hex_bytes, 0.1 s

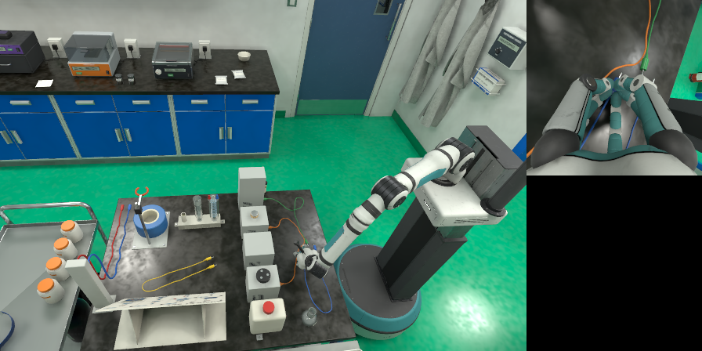R 290 1314 781, -6 75 66, 97 21 -15, 9, tips 0 -13 146, 11 -4 145, 9 10 146, -4 11 144, -9 -6 144. Base. Camera 1330, 5 71 70, 100 -8 0

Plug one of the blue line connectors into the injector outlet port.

7FC7FB7E9800800800FFF800800800800800800800800800800800800800800800800800800
